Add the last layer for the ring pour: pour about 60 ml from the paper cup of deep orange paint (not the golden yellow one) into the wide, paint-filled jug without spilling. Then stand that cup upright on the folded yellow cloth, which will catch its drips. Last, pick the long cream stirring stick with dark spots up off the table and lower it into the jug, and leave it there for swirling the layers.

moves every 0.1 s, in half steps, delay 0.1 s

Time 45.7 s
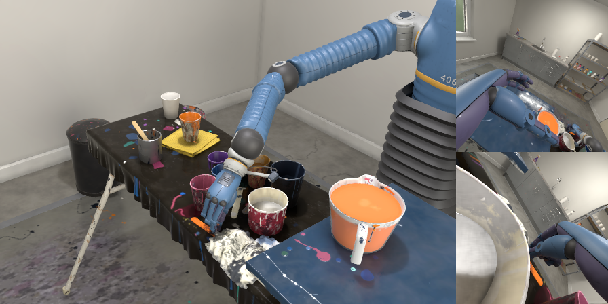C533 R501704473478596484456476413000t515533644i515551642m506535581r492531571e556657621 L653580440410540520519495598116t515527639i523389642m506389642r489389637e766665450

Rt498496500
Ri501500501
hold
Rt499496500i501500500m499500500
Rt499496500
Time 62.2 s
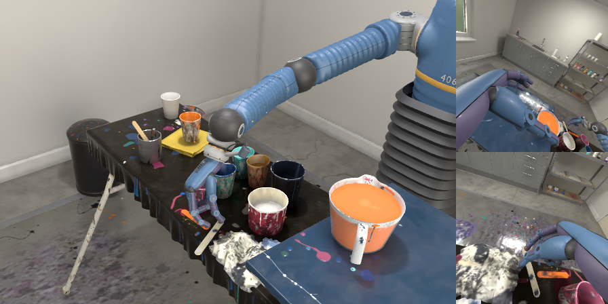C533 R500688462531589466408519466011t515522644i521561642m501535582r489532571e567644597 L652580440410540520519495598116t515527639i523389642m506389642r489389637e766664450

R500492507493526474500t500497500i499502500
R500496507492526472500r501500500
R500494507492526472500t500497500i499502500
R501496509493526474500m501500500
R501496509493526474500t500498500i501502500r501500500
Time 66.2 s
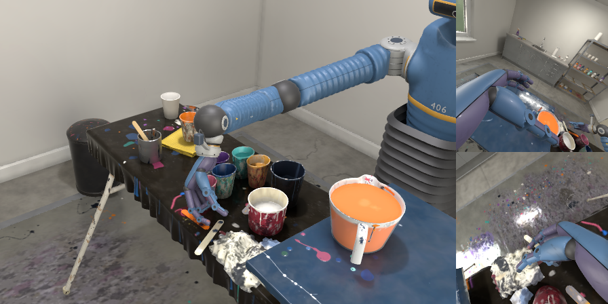C533 R500685463546557432426567507022t515515644i515569642m504534581r492532571e555669602 L652579440411540520519495598116t515527639i523389642m506389642r489389637e750670441

Re490530487 Le469518488
Re489530486 Le469518488
Re491532485 Le468518489
Re491532485 Le468518489
Rm501500499e491532485 L500496504e468518489
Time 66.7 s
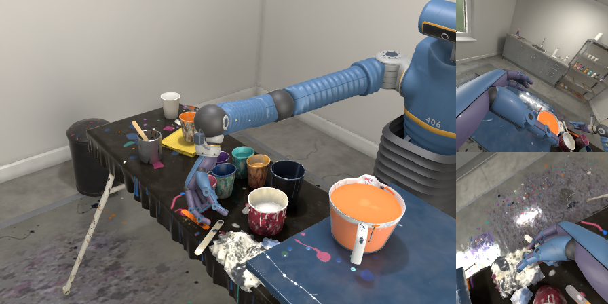C533 R500685463546557432426567507022t515515644i515569642m505534581r492532571e551677601 L653579440410540520519495598116t515527639i523389642m506389642r489389637e742672438

R502496503e491532485 Le469520491
Re492530484 Le471518492
R501494502e495524484 Le475516494
R501496502e497522483 L500496504e480516494
R501498502e498520485 Le483516496
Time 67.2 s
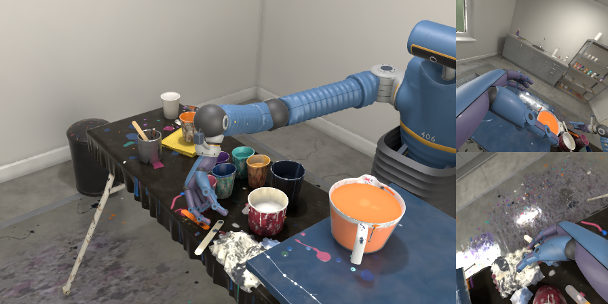C533 R500685463546557432426567507022t515515644i515568642m505534580r492532571e547684600 L653579440410540520520495598116t515527639i523389642m506389642r489389637e735674435

Re501518486 L499500503e483518496
R502498503e501514486 Le486516497
R502500503e502512487
Re502512487
L498500501
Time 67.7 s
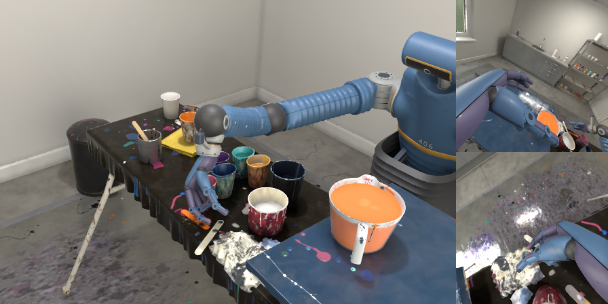C533 R500685463546557432426567507022t515515644i515568642m505534580r492532571e546688599 L653579441410540520520495598116t515527639i523389642m506389642r489389637e732675435

hold
hold
L500498504
hold
hold
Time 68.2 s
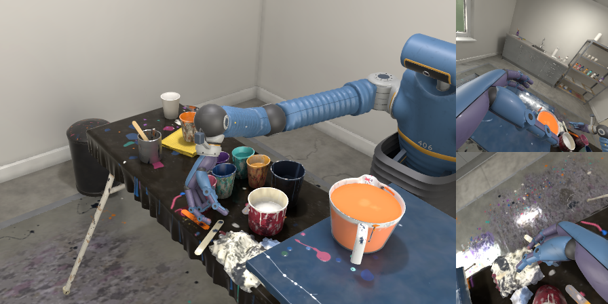C533 R500685463546557432426567507022t515515644i515568642m505534580r492532571e546688599 L653580441410540520519495598116t515527639i523389642m506389642r489389637e732675435

hold
R501498502e500486500
Re495468510
Re492456517
Re493454516
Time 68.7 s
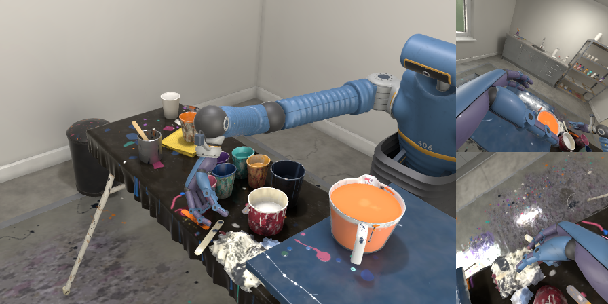C533 R500685462546557432426567507022t515515644i515568642m505534580r492532571e544682603 L653580440410540520519495598116t515527639i523389642m506389642r489389637e732675435

Re497456514
Re499454510
Re501454506
Re504454502
Re506454499
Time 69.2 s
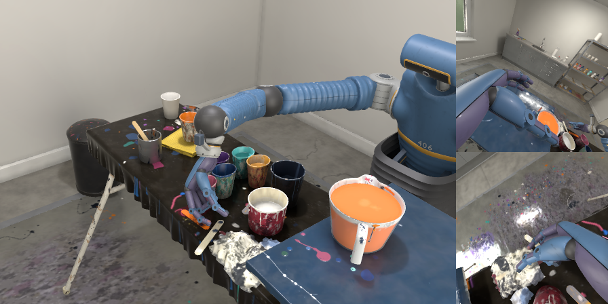C533 R500685463546557432426567507022t515515644i515568642m505534580r492532571e542669608 L653580440410540520519495598116t515527639i523389642m506389642r489389637e732675435

Re509454499
Re510456494
Re513456490
Re515456491
Re516458488
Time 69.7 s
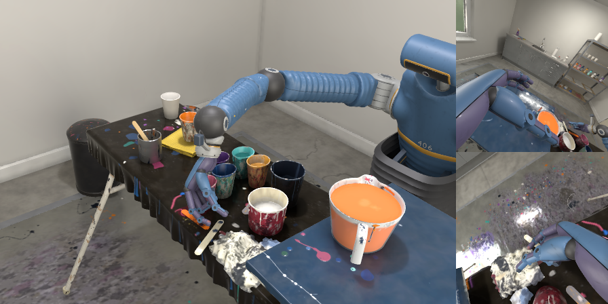C533 R500685462546557432427568507022t515515644i515568642m505534580r492532571e544655611 L652580440410540520519495598116t515527639i523389642m506389642r489389637e732675435

Re516464483
Re517474482
hold
hold
hold
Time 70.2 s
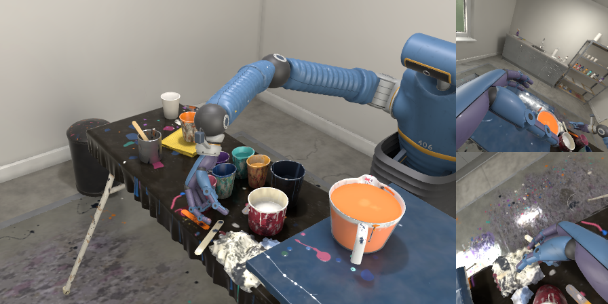C533 R501686463546557432426567507022t515515644i515568642m505534580r492532571e546648610 L653580440410540520519495598116t515527639i523389642m506389642r489389637e732676435

hold
hold
R488504503
R471516502503498501500
R455528499503496501500
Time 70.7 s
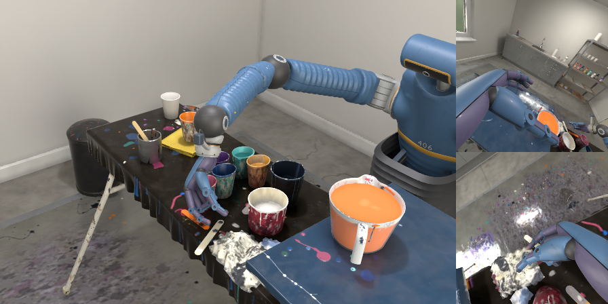C533 R498686463546557432426567507022t515515644i515568642m505534580r492532571e547649608 L653580440410540520519495598116t515527639i523389642m506389642r489389637e732675435

R450532498503496501500
R454536498
R466538498502498499500
R477538497
R489534497
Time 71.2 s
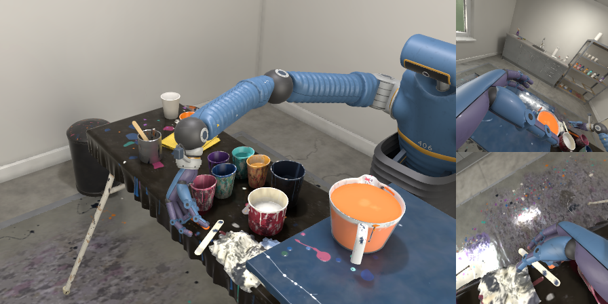C533 R487696462548559435427568506022t515515644i515568642m505534580r492532571e550659598 L653580440410540520519495598116t515527639i523389642m506389642r489389637e732675435

R497518499
hold
hold
hold
hold
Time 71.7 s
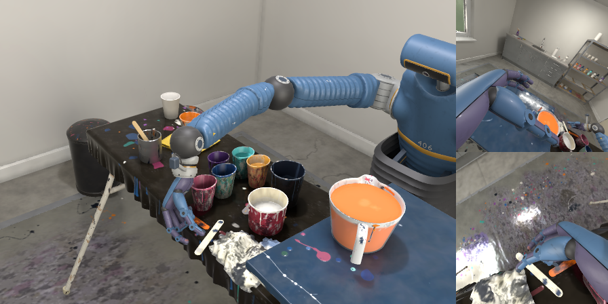C533 R486700461548559435426567506022t515515644i515568642m505534580r492532571e550660597 L653580440410540520519495598116t515527639i523389642m506389642r489389637e732675435

hold
R506502499504506500500
R510508494511512498500t500501500i500498500
R516512488512514497500t500503500i501497499m500500499r500500499
R518514487511514495500t499501500i500499500m501500500r499500500
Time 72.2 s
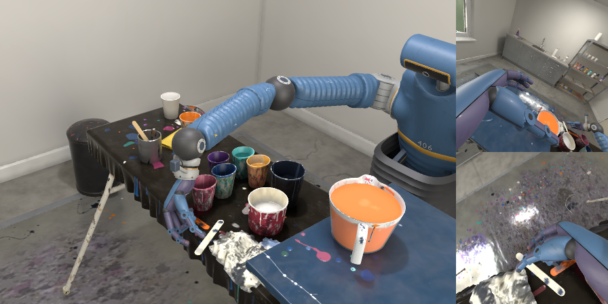C533 R487701460546561435427568512021t515515644i515568642m505534580r492532571e551660595 L653580440410540520519495598116t515527639i523389642m506389642r489389637e732675435

R516516488508510498500t499502500i500499500
R513514487503504498500t499503501i500497500m500500497r500500498 L500494504
R509508495t499500500i500501500m499500500r501500500
Ri500500501m500500501
Ri500501500m500500501r500500501
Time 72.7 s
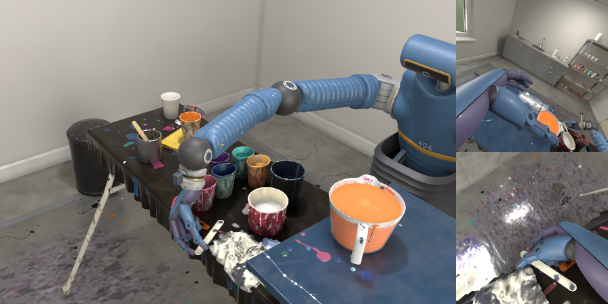C533 R490706456543564436430568521017t516518645i515566642m505534580r492532570e554661589 L652580440410540520520495598116t515527639i523389642m506389642r489389637e732675435

Rt500501500i500499500
Rt500504500i500495500
hold
Rt499504500i500495500
Rt499504500i500494500
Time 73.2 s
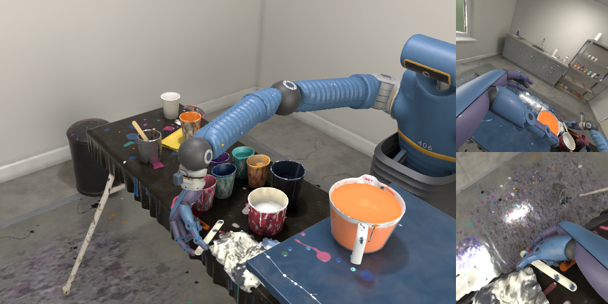C533 R490706456543564436430568521014t516520645i515563643m505534580r491532570e554661589 L653580440410540520519495598116t515527639i523389642m506389642r489389637e732675435

Rt499504500i500494500
R502496503t499504500i499494500
Rt499504499i499494499
Rt499504499i499494499
Rt499504499i500494499
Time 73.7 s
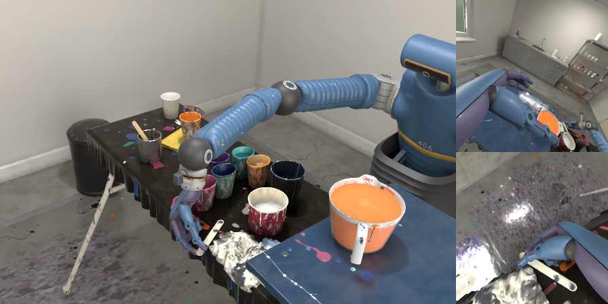C533 R490706456543564436430568521006t515524644i515555643m506534580r491532570e554661589 L653580440410540520519495598116t515527639i523389642m506389642r489389637e732675435

Rt499505500i500495500
Rt500505499i501495500
Rt500505499i501495500
Ri501495500
Rt499505499
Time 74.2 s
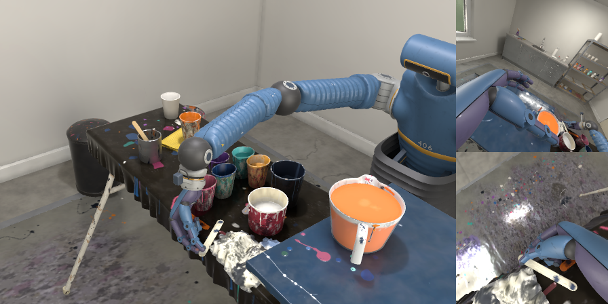C533 R490706456543564436430568521000t516532644i516548642m505535580r491532570e554661589 L653580440410540520519495598116t515527639i523389642m506389642r489389637e732675435

Rt499505499
hold
Rt499502500i500496498m500499499
Rt499504500i500493497m500499496r500500497
Rm500499495r500500496
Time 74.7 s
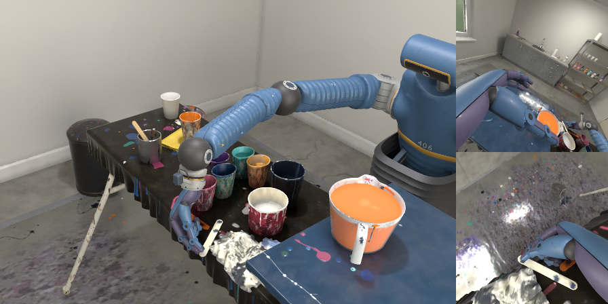C533 R490706456543564436430568521000t516534644i516547643m505535580r491532570e554661589 L653580440410540520519495598116t515527639i523389642m506389642r489389637e732675435

Ri501495498
Rm500499495r500501497
R502486503r500501497
R502468503t499505499i500496498m500500496
R503446505m500500497
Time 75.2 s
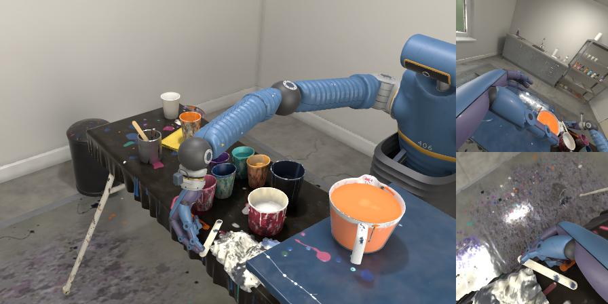C533 R490704456543564436430568521000t516533644i516545642m505534576r491533564e555660588 L652580440410540520519495598116t515527639i523389642m506389642r489389637e732675435

R507434507m500500497
R509424511t499503499m500500497
R513412513
R514414515i501496498
R513428513
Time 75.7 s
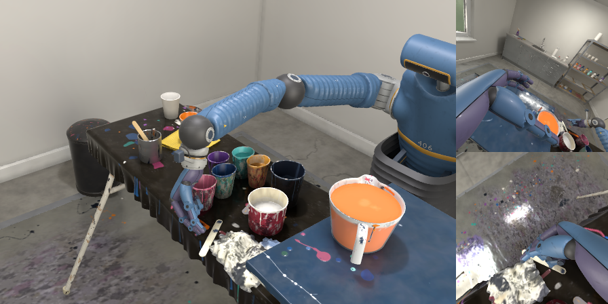C533 R492686457543564436430568521000t516535644i516546643m505535574r491533564e558651589 L653580440410540520519495598116t515527639i523389642m506389642r489389637e732675435

R509454511t499502499m499500498
R506478506i500496498
Rt499501499
hold
hold
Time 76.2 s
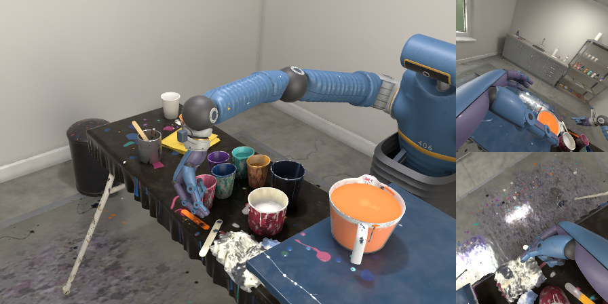C533 R493678458543564436430568521000t516535643i516547643m505535574r491533564e558649589 L652580440410540520519495598116t515527639i523389642m506389642r489389637e732675435

R497514507497496499500t499500499m499499498
R493536507494492499500t499499499i501498499m499499500r500500501
R489556509492488498500t499495500i501504500m499500502r500499504
R488558507490488499500t499496499m499499505r500500502
R488556507488488500500t499492499i501507500m499499503r500500503
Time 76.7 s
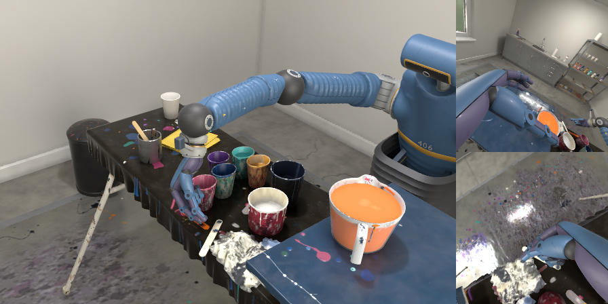C533 R491687459548561437430570514000t516534644i517549643m504535575r491532566e554655592 L652580440410540520519495598116t515527639i523389642m506389642r489389637e732675435

R489554509490488499500t499495499i500504500m499500502r500500503
R493554507493492500500t499491500i501506501m499500502e495542491
R498548504497496499500t499493499i501502500
R504536500t499491500i500505500m499500502r500499502
R512530493t499494500i500502500
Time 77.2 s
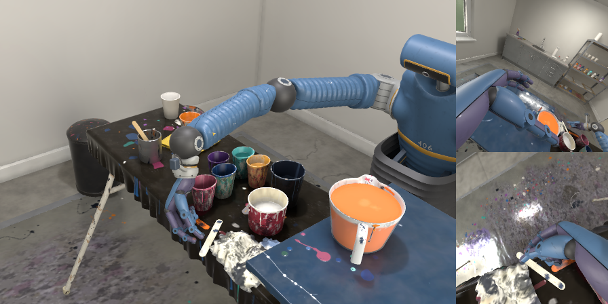C533 R489701459553557437429571504000t516531644i518556643m503534579r491532570e551662594 L653580440410540520519495598116t515527639i523389642m506389642r489389637e732675435

R514524489498500501500t499491499i499505500m500500501
R516522488t499495499i499502500
R514516489t499493499i499505500
R514512489t499492499i500505500
Ri500504500
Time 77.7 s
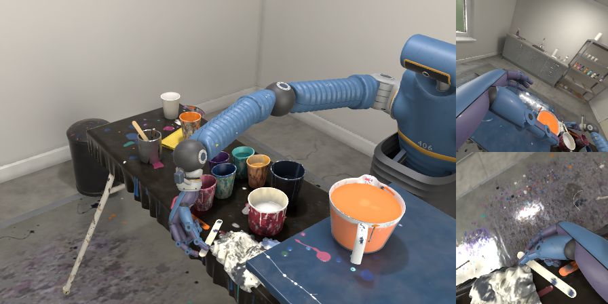C533 R492708456553557437429570504008t515525644i518562643m503534580r491531571e551665593 L652580440410540520519495598116t515527639i523389642m506389642r489389637e732675435

Rt499495500
Ri499500500
R502496503i499500500
Rt500499500
hold
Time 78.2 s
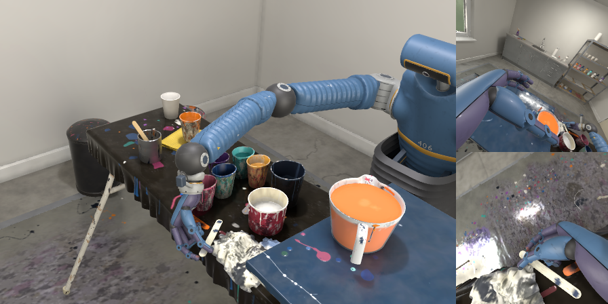C533 R493708455553557437429570504015t514520644i517565643m503534580r491531571e551665593 L653580440410540520519495598116t515527639i523389642m506389642r489389637e732675435

Rt500501500i499500500m501500500
Rt500505500i498497500
hold
R502496503t500505500i499496500
Rt500505500i500495500
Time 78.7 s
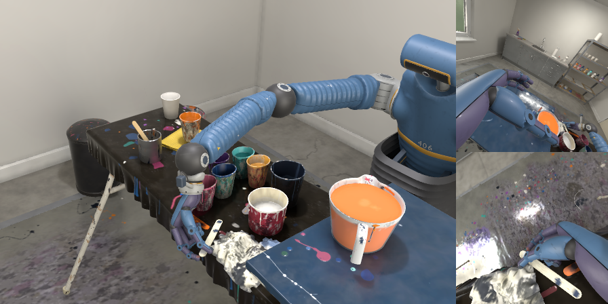C533 R493708455553557437429570504010t515524644i515564643m504533579r491531571e551665593 L653580440410540520519495598116t515527639i523389642m506389642r489389637e732675435

hold
Rt500504500i500494500
Rt499504499i499494499
Ri499494499
Rt499504500i499493499
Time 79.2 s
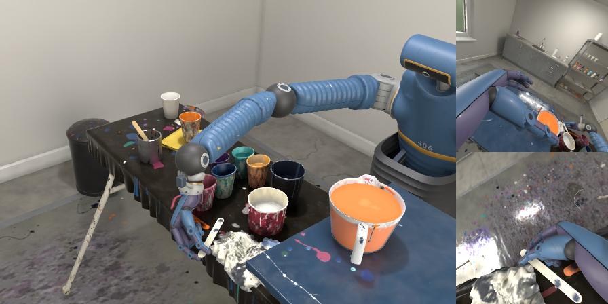C533 R493708455553557437429570504004t515528644i515561644m504533579r491531571e551665593 L653580440410540520519495598116t515527639i523389642m506389642r489389637e732675435

Rt500505499i500494499
Ri500494499
Ri500494499
Rt499505499i500494499
Ri500494499
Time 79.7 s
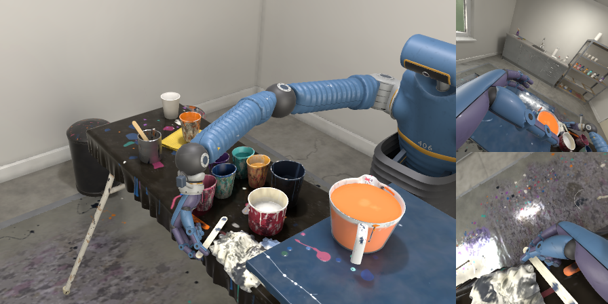C533 R493708455553557437429570504000t516535644i516557644m504533579r491531571e551665593 L653580440410540520519495598116t515527639i523389642m506389642r489389637e732675435

Ri500494499m500501502
Rt499501500i499497499m501501502
Rt500512499i501487494m501501499r500501498
Rt501525496i503477488m501500497r500500496
Rt502533492i504471484m501500496r500500496
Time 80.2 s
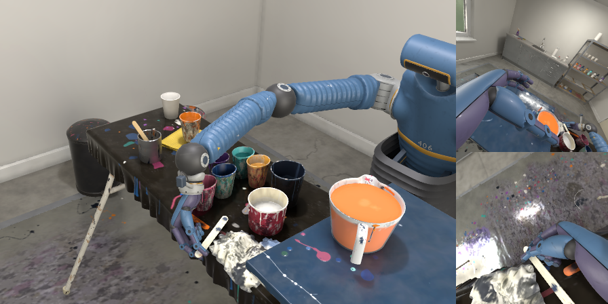C533 R493708455553557437429570504000t516538643i516554642m505533578r491532570e551665593 L653580440410540520519495598116t515527639i523389642m506389642r489389637e732675435

Ri503472485m501500496r500500496
Rm501500496r500501496
Rt500529493i505470485m501500496
Rt500528493i505472486m501500496r500501497
Rm500500496r500501497
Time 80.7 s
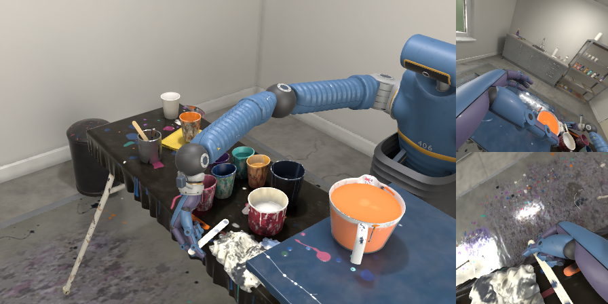C533 R493708455553557437429570504000t519546642i514551641m507533573r491532564e551665593 L652580440410540520519495598116t515527639i523389642m506389642r489389637e732675435

Rt499528492i506471485m500500496r500501497
R502490503m500500496r500501497
R503482505i506470484m500501497r500501497
R503474505t498525494i506471485r500501498
R503472505t497524494m500502498r500502499
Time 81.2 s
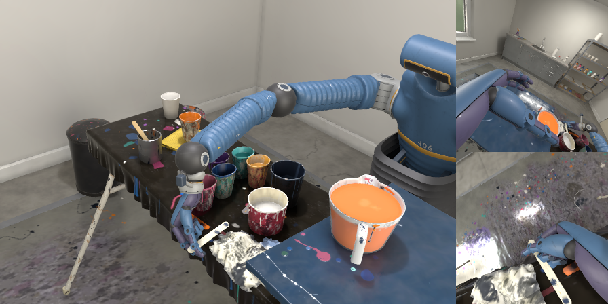C533 R493706455553557437429570504000t521546642i514551642m507533569r491534559e551664593 L653580440410540520519495598116t515527639i523389642m506389642r489389637e732675435

R503478505t496522494i505473486
Rt497526493i506470484m500502499
Rt497526493i506471484m500502499
R502496503t497526493i505472485
Rt496524494i505473486m500502499
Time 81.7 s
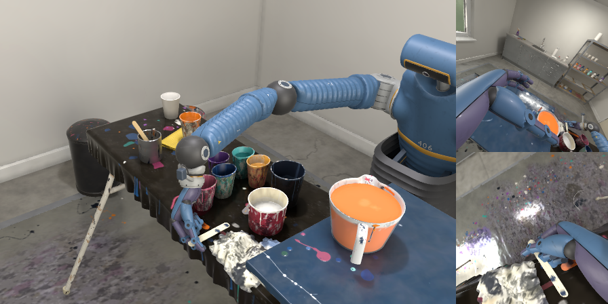C533 R493703455553557437429570504000t522545643i514550642m507535567r491536558e552663593 L653580440410540520519495598116t515527639i523389642m506389642r489389637e732675435

Rt496523494i505474486
Rt497525494i505473486
R496498509i505472485
R490498518i505473486
R482498525t497527493i506471484
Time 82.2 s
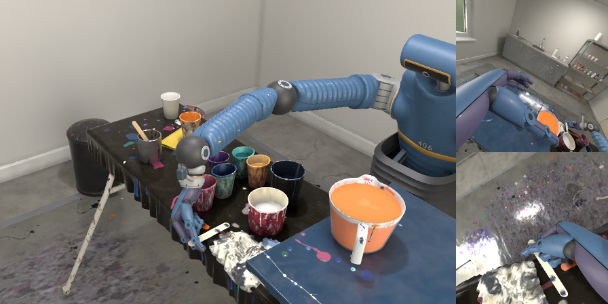C533 R493703456553557437429570504000t522546643i514550642m507536567r491536558e551663594 L653580440410540520519495598116t515527639i523389642m506389642r489389637e732675435

R482500528
R486506523
R492512514t496525492m500501499
R498512508
hold
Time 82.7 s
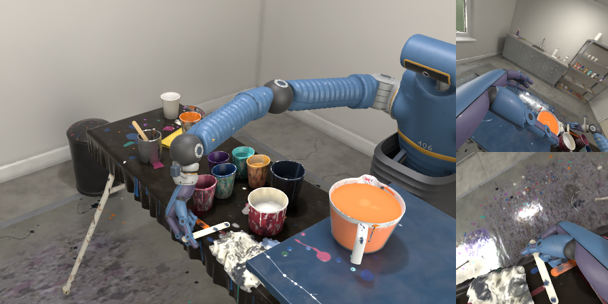C533 R489706460553557437429570504000t522547643i514550642m507536566r491536558e549664597 L653580440410540520519495598116t515527639i523389642m506389642r489389637e732675435

hold
R502494503t496521495i505475487
Rt495518496i504477489m500500501
Rt495519495i504476488r500499501
R501500502t496527492i505471483
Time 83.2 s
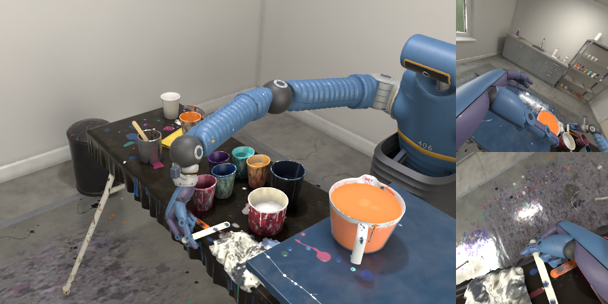C533 R489706461553557437429570504000t522545643i516550643m507536566r491536558e549664597 L653580440410540520520495598116t515527639i523389642m506389642r489389637e732675435

R501502502t499527493i504470483
R502502503t497516498i502480489m500500502r500499502
R500500504t494492502i501499497m500500505r500498507
Rt492476502i499513500m500498511
R500496504t492478501i496513501m500499506r500499507
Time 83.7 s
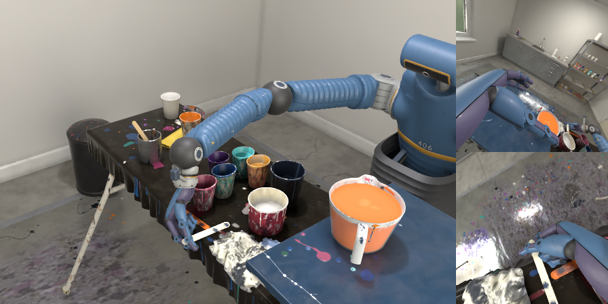C533 R489707460553557437429570504000t524540644i518550641m507536570r491533564e549665597 L653580440410540520519495598116t515527639i523389642m506389642r489389637e732675435

R499496506t494484500i498511502r500498506
R498496508m500500503
R498496508r500499502
R497496507
R497496507m500500503
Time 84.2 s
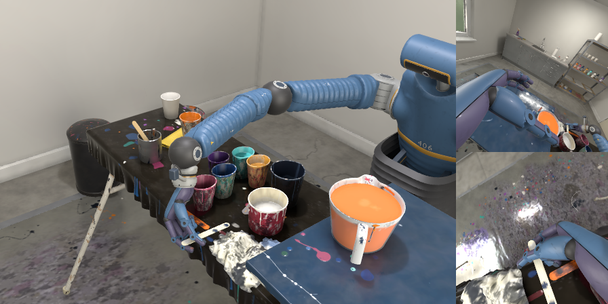C533 R488707461553557437429570504011t517522645i515562643m506533576r491531571e548665597 L653580440410540520519495598116t515527639i523389642m506389642r489389637e732675435

R497496507
R492496510499500498500t498499499m500500504
R488498512496500498500
R485500514493500497500m500501503
R483498515492500495500t499498499m500501503
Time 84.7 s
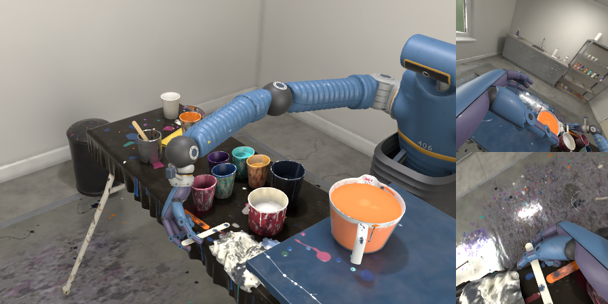C533 R485708463553555436430571503011t516522644i515562643m506533578r491531571e548667598 L653580440410540520519495598116t515527639i523389642m506389642r489389637e732675435

R487500513489500493500m500501503
R488502512485500491500m500501503
R491502512486500492500
R493498511489502493500
R497494507
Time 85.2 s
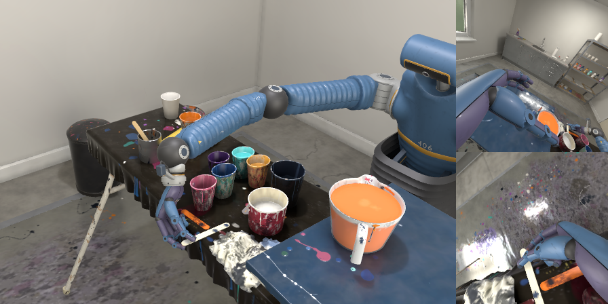C533 R482708465557545431435575495011t517523644i515563643m506534580r491531571e545671602 L652580440410540520519495598116t515527639i523389642m506389642r489389637e732675435

hold
R502496503
hold
Rt499497498
Rm500501502
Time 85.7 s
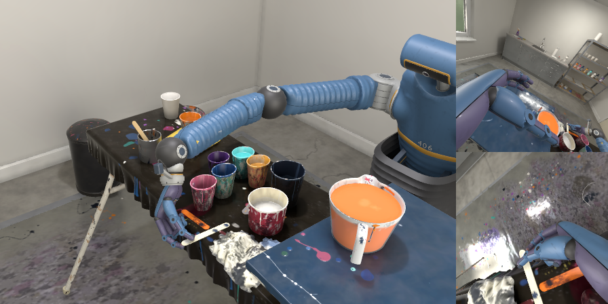C533 R481708465557543430436576494011t517523644i515563643m506534580r491531571e545672602 L653580440410540520520495598116t515527639i523389642m506389642r489389637e732675435

R506496501
hold
R507496503
hold
Rt499503498i500495499
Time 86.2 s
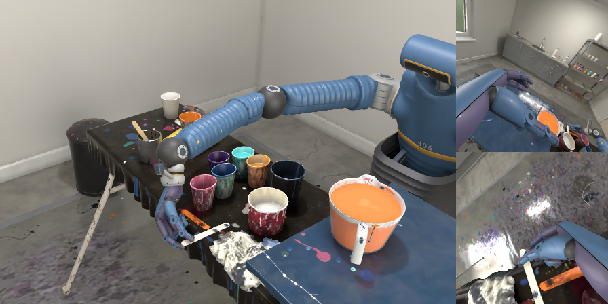C533 R482708465557543430436576495008t517526644i515563643m506535581r491531571e545671603 L653580440410540520519495598116t515527639i523389642m506389642r489389637e732675435

Rt499505498i500494500
Rt499505498i500494500
Rt498504498i499495500
Rt498503498i499494500
Rt498500499i500496500m500499500
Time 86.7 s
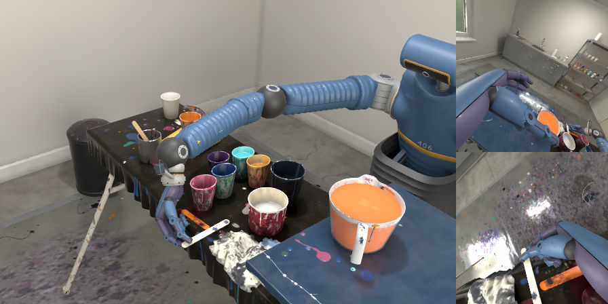C533 R482708465557543430436576495000t517538643i515557643m506535582r491531571e545671603 L653580440410540520519495598116t515527639i523389642m506389642r489389637e732675435

Rt498502499i501494498m500499499r500500499
Rt499505499i502491495m500500497r500501497
Rt498508499i501490495r500500496
Rm500500496r500500496
Rm500500496r500501496
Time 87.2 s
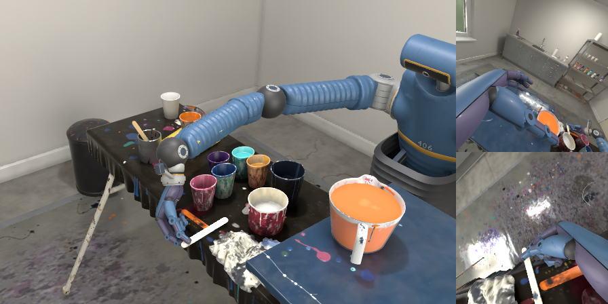C533 R482708465557543430436576495000t517539643i515554642m506535580r491531567e545671603 L653580440410540520519495598116t515527639i523389642m506389642r489389637e732675435

Rr500501496
Rm500500496r500501496
hold
Rm500500496r500501497
hold
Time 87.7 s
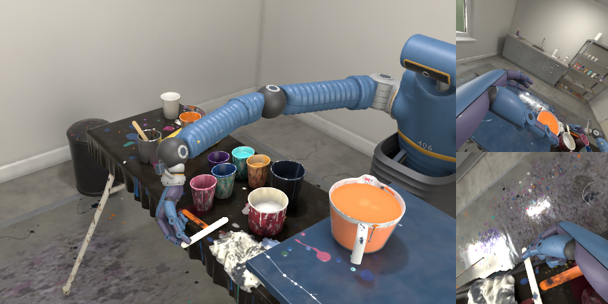C533 R482708465557543430436576495000t517539643i515554642m506536577r491533561e545671603 L653580440410540520519495598116t515527639i523389642m506389642r489389637e732675435

R502486503m500500496r500501497
R502472503
R505462504m500500496r500502498
R508460505
R509460506
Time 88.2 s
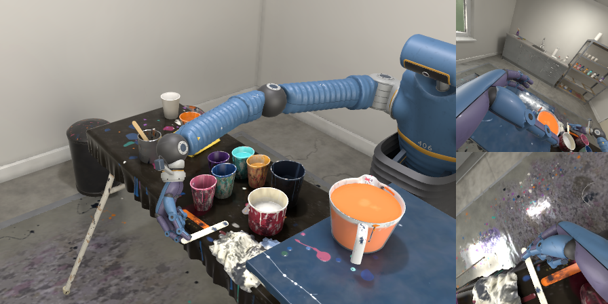C533 R483703465557543430436576495000t517540643i515554642m506535575r491535558e545668603 L653580440410540520519495598116t515527639i523389642m506389642r489389637e732675435

R509462506
R506476506m501500496
hold
hold
hold
